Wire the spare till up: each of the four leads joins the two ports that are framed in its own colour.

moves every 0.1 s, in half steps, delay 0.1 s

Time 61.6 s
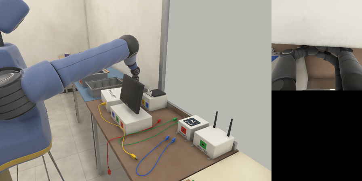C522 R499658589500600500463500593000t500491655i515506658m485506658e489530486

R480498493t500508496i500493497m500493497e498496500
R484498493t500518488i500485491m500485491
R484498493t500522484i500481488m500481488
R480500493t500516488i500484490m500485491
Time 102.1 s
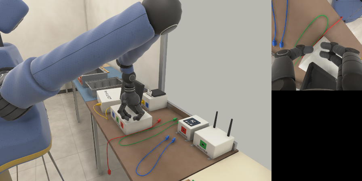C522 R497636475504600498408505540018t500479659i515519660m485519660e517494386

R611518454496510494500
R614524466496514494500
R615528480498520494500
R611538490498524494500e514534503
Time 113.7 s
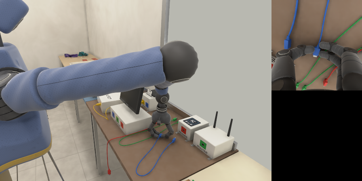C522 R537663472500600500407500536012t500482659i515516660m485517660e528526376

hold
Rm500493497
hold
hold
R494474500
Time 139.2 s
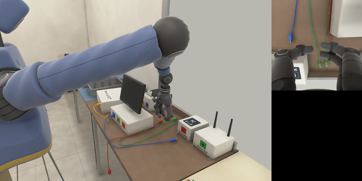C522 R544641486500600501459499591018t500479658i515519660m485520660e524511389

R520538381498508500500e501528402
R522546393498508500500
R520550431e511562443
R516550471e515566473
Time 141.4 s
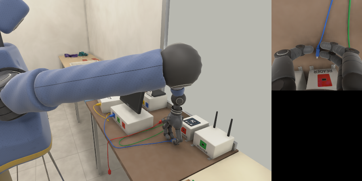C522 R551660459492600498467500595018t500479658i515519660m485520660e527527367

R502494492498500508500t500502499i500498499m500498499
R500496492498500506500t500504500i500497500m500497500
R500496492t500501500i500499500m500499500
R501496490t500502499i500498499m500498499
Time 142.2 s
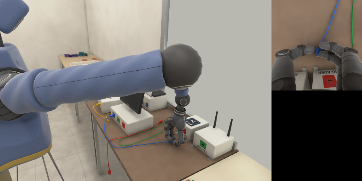C522 R553660455488599496467500594013t500482658i515516660m485517659e527527366

R498500500t500501500i500499500m500498500
R496498500500500498500t500499501i500500501m500500501
Rt500500501e500500502
Rm500500501
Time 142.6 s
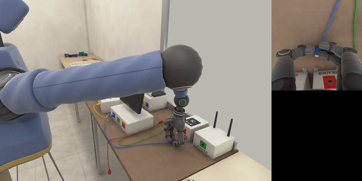C522 R553661455490599496467500594010t500483658i515515660m485515659e527527365

R498498502
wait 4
Rm500501501
hold
R496500500508502498500t500502499i500499499m500500501
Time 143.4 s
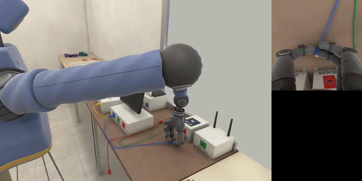C522 R553661455491600497467500594010t500483659i515515660m485515660e527527365

R496502500522508495500t500504497i500497498m500497499
R494502498532512494500t500507496i500494497m500495498
R494502496536514494500t500508496i500493497m500494497
R496500498532512496500t500498502i500502501m500502501
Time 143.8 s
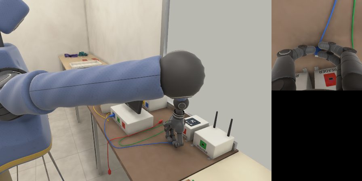C522 R552661455494599510472489595004t500487656i515512659m485512659e525531352

R500494504524506497500
R500494506514498499500t500493503i500506502m500506502e490512465
R500496506506490498500t500494502i500504501
R502500506498486498500t500492502i500505501m500504501
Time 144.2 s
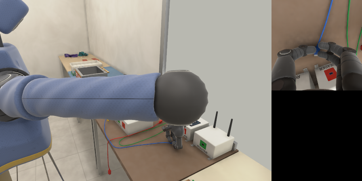C522 R552661456496596527475473593006t500486657i515514659m485514659e521536338

R502502506490486497500t500492502
R500504508482488495500t500492503
R497508510472492493500t500497502
R495506510470494492500t500502500m500501500e523492587
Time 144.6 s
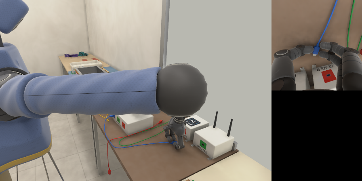C522 R553662456496598521466479592018t500478659i515518660m485518660e523534344

R494504508472496493500e522508583
R496504504478500495500
R496502502488500497500t500501500
Rt500501500
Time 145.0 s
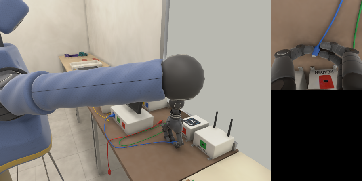C522 R553664457500600502463498593017t500480658i515519660m485518660e527532360

hold
Rt500503500i500497500m500497500
Rt500501500i500499500m500499500
Rt500504498i500496499m500496499
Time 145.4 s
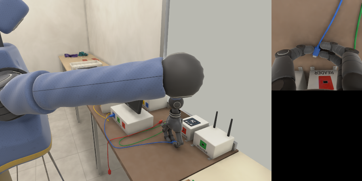C522 R553664457500600501462500593015t500481658i515518660m485518660e527532361

Rt500508496i500494497m500493497
Rt500508496i500493497
Rt500508496m500493497
hold
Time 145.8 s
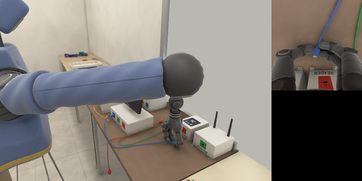C522 R553664458500600501462500593011t500483658i515516659m485516659e527532362

Rt500508496i500494498
hold
hold
R496472500
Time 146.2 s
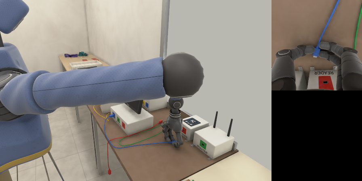C522 R553664457500600501462500593011t500483658i515515659m485516659e527532361

R490440501
R474406503
R458388502498498500500e483446483
R448378503498496500500e479436481
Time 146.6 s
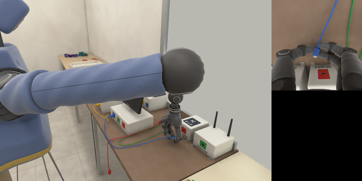C522 R550653457501600501462500593011t500483658i515515659m485516660e526527358

R444378505e479440483
R442380503500498502500e477444483
R442380501500496502500e475442485
R442378503498496502500
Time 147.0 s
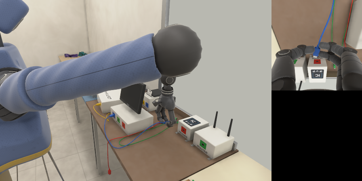C522 R539628458501600501460500592011t500483658i515515659m485516660e521514354

R440378505498496502500
R442384505e474448491
R444390503498498502500e472444495
R448408507498496502500e466430502
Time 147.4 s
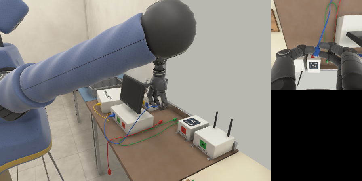C522 R528603458501600501458500591011t500483658i515515659m485516660e515501351

R449430515e457416510
R440456529500498502500e457416526
R430476544500498502500e462424540
R413486557e477444555
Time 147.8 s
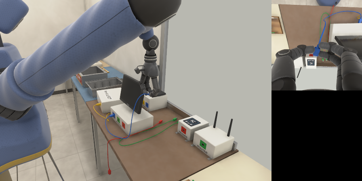C522 R516589461501600500456500590011t500483658i515515659m485516660e506484354

R400486567500496500500e491464564
R392488572e496476568
R388488574502496502500e496480574
R388486574e494480578
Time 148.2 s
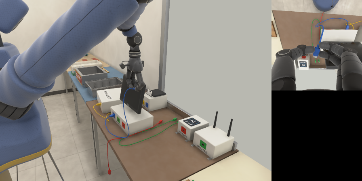C522 R497586474501600500454501589011t500483658i515515659m485516660e502473368

R388486574502496502500e492480582
R388488574e487482587
R388488574500496502500e485484589
R390486574e483486589
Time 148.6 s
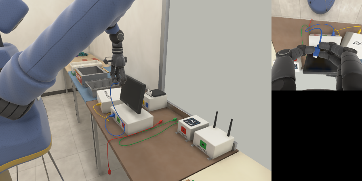C522 R474584489501600500452501588011t500483658i515515659m485516660e499467387

R396488571502496502500e481488587
R411492561e492500578
R427496556502498502500e500514570
R447510557502498502500
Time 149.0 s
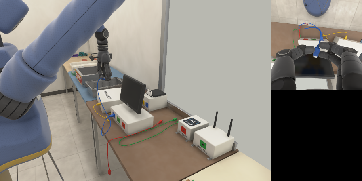C522 R453582504501600499450501587011t500483658i515515659m485516660e494463407

R461524564
R466540580500496502500
R463552596e486530607
R462558606502496500500e478532615
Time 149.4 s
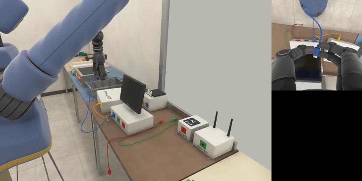C522 R444587518500600499449501586011t500483658i515515659m485516660e492468425

R460558608e476538615
R462558606502498498500e474544611
R465556600502496498500e471544603
R471550589e473540585
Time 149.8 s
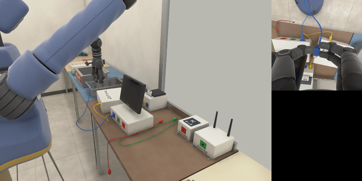C522 R436600540500600499447501585011t500483658i515515659m485516660e486475451

R486540573504500500500e481536565
R517534557504504500500e496534540
R552530547504508500500e509532521
R584532545502512500500e519536511
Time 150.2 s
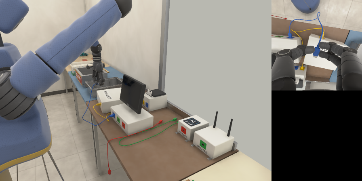C522 R434610556500600499447501585011t500483658i515515659m485516660e481482465

R604536548502514498500e523542511
R612538546504516498500e526544509
R614542540504516498500e526544507
R615540530502516496500e526544505
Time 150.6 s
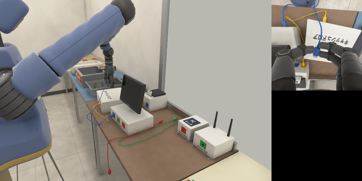C522 R455618566500600500456500590011t500483658i515515659m485516660e485490468

R617542520502516496500e530546502
R620544508504518496500e536546492
R618548494504518496500e541546484
R613552476e543544476
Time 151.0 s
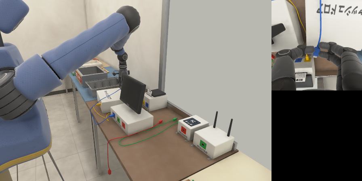C522 R480628571501600501467499594011t500483658i515515659m485516660e491499468

R604556461502500498500e544538468
R585558446502484498500e542528458
R565554437502468496500
R545550438502458498500
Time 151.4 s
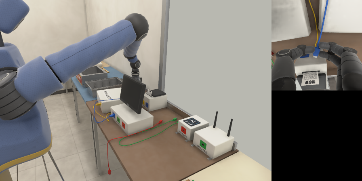C522 R500638566501600502469498595011t500483658i515515659m485516660e500506461

R533548448500456498500e534526466
R518546467500468498500e531542480
R509540484500482498500e522544493
R502524494e510528501
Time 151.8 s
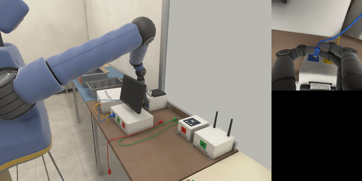C522 R510651553501600504441498581011t500483658i515515659m485516660e507511453

hold
hold
R496498500500500500500
hold
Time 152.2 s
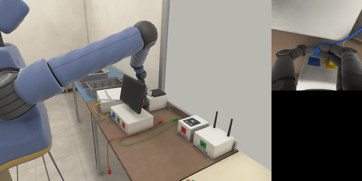C522 R511654552502600504439498579010t500483658i515515659m485516660e508513453

R498498502
hold
hold
R506498506
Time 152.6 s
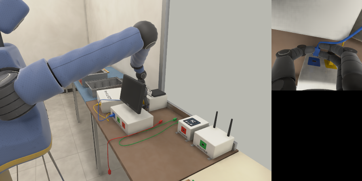C522 R511654553501600504439498579010t500483658i515515659m485516660e508514453

R513496513
R513496513
R512498509
R508500504
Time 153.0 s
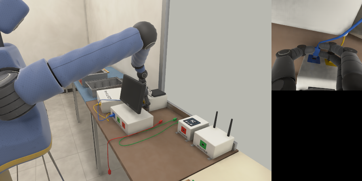C522 R513654555501600504439498579010t500483658i515515659m485516660e508514454

R506500502
R504500502
R504500504
R504498504
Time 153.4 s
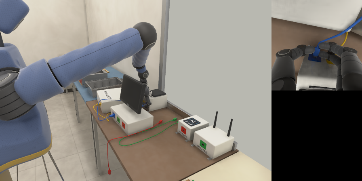C522 R515654555501600504439498579010t500483658i515515659m485517660e508515455

R504498504
hold
hold
hold
hold
